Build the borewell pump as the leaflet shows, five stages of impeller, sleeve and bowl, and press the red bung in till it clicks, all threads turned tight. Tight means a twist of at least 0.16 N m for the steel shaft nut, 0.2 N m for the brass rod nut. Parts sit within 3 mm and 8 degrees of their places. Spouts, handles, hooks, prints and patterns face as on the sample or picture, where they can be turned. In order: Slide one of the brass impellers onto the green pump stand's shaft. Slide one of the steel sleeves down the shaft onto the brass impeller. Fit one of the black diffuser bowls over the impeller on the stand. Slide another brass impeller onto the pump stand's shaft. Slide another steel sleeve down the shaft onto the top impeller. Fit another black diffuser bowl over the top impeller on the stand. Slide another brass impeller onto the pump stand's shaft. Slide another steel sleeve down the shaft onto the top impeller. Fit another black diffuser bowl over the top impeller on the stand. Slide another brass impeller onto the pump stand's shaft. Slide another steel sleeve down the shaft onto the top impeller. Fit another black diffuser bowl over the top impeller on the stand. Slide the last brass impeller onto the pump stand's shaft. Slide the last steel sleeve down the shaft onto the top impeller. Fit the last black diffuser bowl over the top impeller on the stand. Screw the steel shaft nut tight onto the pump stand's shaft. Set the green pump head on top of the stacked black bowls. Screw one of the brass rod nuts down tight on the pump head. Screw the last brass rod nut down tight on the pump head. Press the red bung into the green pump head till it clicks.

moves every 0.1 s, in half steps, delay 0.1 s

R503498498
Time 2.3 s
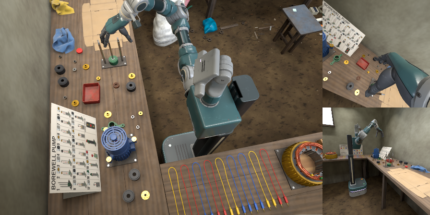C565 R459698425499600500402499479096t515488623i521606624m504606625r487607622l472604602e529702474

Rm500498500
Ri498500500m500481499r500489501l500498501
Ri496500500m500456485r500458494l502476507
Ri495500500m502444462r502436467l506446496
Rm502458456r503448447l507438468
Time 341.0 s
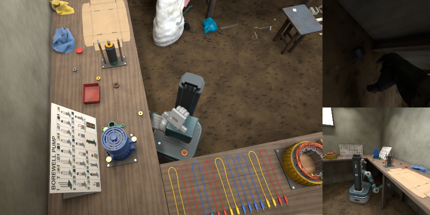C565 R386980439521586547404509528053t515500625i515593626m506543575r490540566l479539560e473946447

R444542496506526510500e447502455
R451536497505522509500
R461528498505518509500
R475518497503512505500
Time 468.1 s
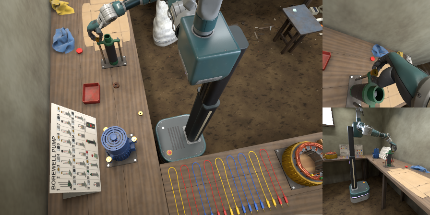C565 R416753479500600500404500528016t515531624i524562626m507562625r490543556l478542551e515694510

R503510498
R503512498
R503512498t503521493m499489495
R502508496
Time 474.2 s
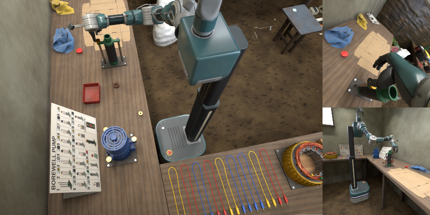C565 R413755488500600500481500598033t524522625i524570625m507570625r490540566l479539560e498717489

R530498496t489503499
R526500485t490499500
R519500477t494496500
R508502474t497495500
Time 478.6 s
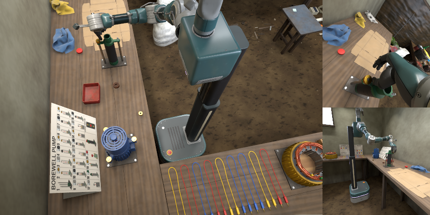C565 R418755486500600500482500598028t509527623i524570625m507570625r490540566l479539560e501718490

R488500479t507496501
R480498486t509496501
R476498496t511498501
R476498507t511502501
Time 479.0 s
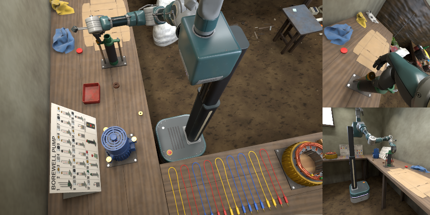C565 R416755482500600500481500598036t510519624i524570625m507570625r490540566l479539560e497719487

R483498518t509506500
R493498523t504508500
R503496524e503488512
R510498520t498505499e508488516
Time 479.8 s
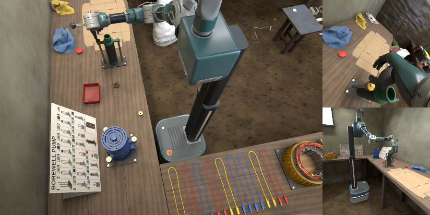C565 R415755489500600500482500598026t519529623i524570625m507570625r490540566l479539560e500717491

R521500480t495494501
R513502476t496492501
R506502471t497490502
R494500471t500488502
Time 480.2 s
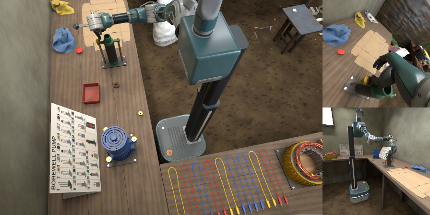C565 R418755487500600500482500598025t511530623i524570625m507570625r490540566l479539560e501718491

R486500476t503489502
R484498484t506491501
R490498492t508497501
Rt507501500
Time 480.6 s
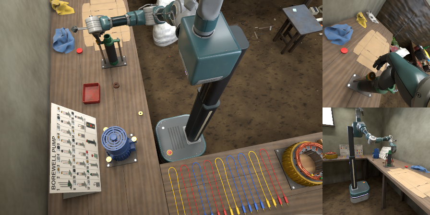C565 R416755482500600500481500598038t512517625i524570625m507570625r490540566l479539560e498719488

Rt504503500
Rt503504500
Rt502506499
R499498498t501507499
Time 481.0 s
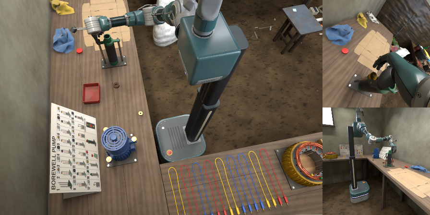C565 R416755482500600500481500598038t517517625i524570625m507570625r490540566l479539560e498719488

R491498501t500508499
R484498505t500509499
R484498512t500510499
R488498519t500511499
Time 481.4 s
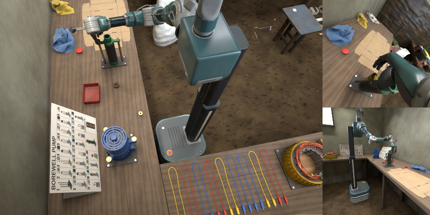C565 R414756482500600500481500598037t516518625i524570625m507570625r490540566l479539560e496719487

R497498525t500512498
R505498527t498512498
R516498523t496509498
R523498514t494504499
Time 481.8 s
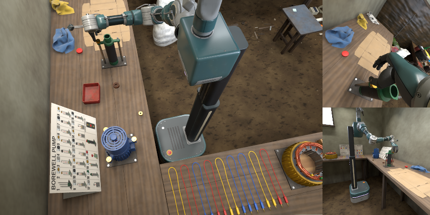C565 R412756487500600500482500598026t519529623i524570625m507570625r490540566l479539560e497717489

R525498503t497497500
R524498493t499494501
R520500486t501494501
R515500479t501493501
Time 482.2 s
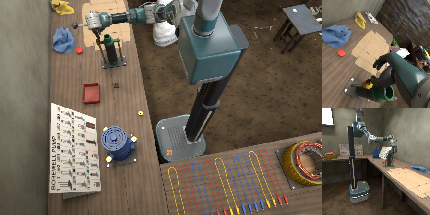C565 R417755488500600500482500598025t515530623i524570625m507570625r490540566l479539560e501717491

R510500473t501491502
R500500469t501489502
R490500471t503487503
R482502478t505487503
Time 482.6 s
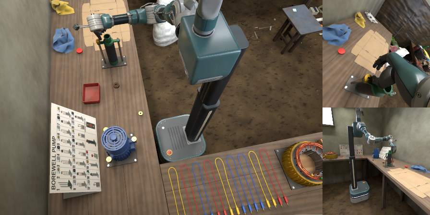C565 R418755485500600500482500598026t510529623i524570625m507570625r490540566l479539560e500719489

R476500487t508490502e480496491
R474500499t510497501
R481498511t505501500
R491500517t500505499
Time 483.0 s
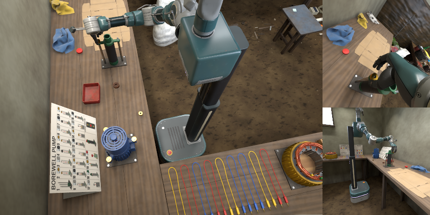C565 R413756483500600500481500598039t517516626i524570625m507570625r490540566l479539560e496718487

R501498521t497507499
R506498522t496508499
R514498520t495509499
R522498517t493510498
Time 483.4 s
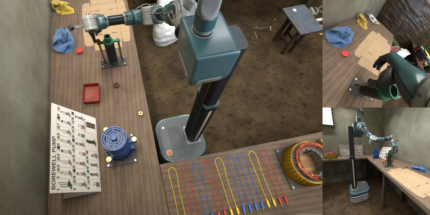C565 R412756486500600500481500598038t521517625i524570625m507570625r490540566l479539560e497717489

R528498511t490512498
R534498505t487514497
R533498497t486514498
R532500490t480514497
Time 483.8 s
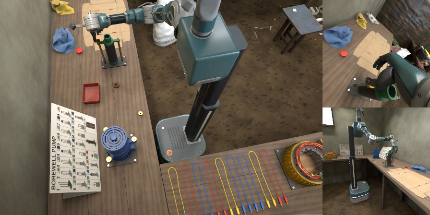C565 R414756487499600499482500598036t530519624i524570625m507570625r490540566l479539560e500717490

R526500485t477513497
R519500481t474511497
R512500481t472508498
R505498485t470504498
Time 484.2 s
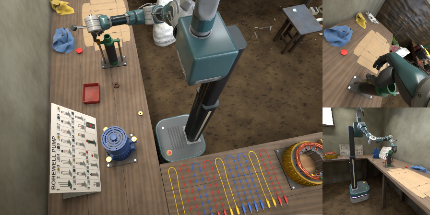C565 R415756484498600500482500598025t531530622i524570625m507570625r490540566l479539560e499718489

R499498494t474500499
R496500500t472498498
R497500511t472496497
R499500517t474496497
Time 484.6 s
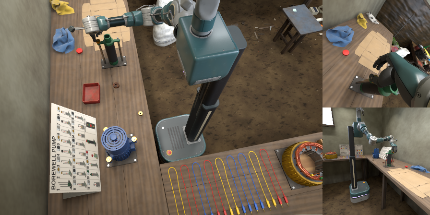C565 R412756483499600500482500598024t519531623i524570625m507570625r490540566l479539560e496719487

R507500524t476496497
R515500526t478498497
R524500525
R531500521t479505496e514490520
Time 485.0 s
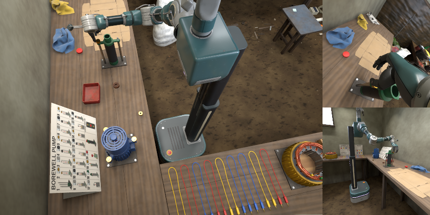C565 R411755486498600499482500598036t515519625i524570625m507570625r490540566l479539560e497718488

R539502514t478508496
R542502507t477511495
R543502498t475512496
R540504490t471513495
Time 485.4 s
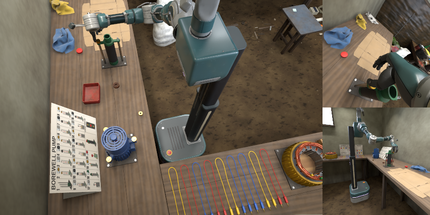C565 R413755487498600499483500599038t525518625i524570625m507570625r490540566l479539560e500717491

R533504485t468512495
R525504480t467509495
R517504482
R511506484t467502496
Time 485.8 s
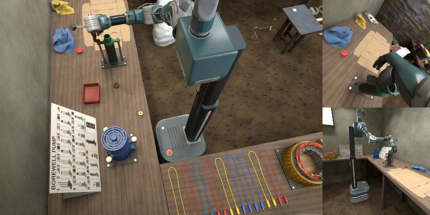C565 R415755483497600499483500599026t527529623i524570625m507570625r490540566l479539560e499718489

R514508480t468498497
R520508472t469496497
R523508477t470492498
Rt473490498
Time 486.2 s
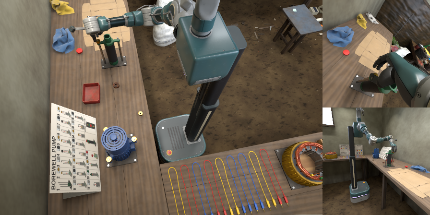C565 R415755479498600500483500598026t510529622i524570625m507570625r490540566l479539560e498720487

Rt502495502
Rt517498504
Rt519500503
hold
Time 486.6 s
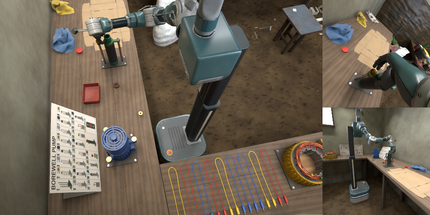C565 R417756480500600500482500598032t506523624i524570625m507570625r490540566l479539560e498720487

R502496496t506500500
R501496495
R499498494
hold
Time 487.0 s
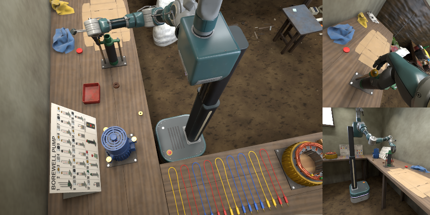C565 R416756478500600500481500598032t515523624i524570625m507570625r490540566l479539560e497720486

hold
hold
R503496498
R503494498
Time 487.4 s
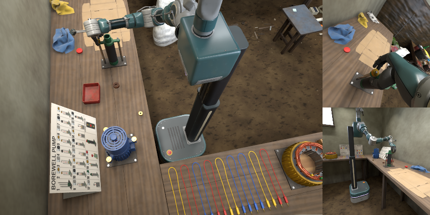C565 R416756478500600500481500598032t515523624i524570625m507570625r490540566l479539560e497720486

R503490498
R502484499
R502480499
R503480498
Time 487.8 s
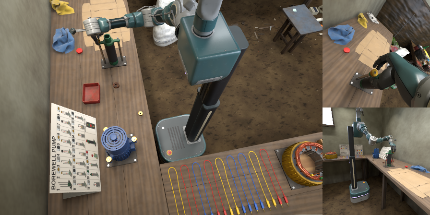C565 R416753478500600500481500598032t515523624i524570625m507570625r490540566l479539560e496719486

R503482498
R503488498
hold
R502504499
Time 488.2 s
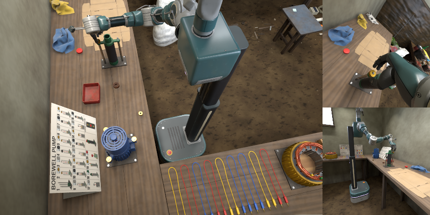C565 R416751478500600500481500598032t515523624i524570625m507570625r490540566l479539560e496719487

R502512499
R503518498
R503518498
R503514498
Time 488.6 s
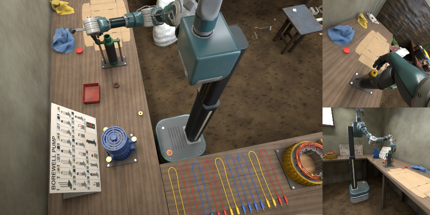C565 R416754478500600500481500598032t515523624i524570625m507570625r490540566l479539560e497720486

R503510498
hold
hold
R502500499
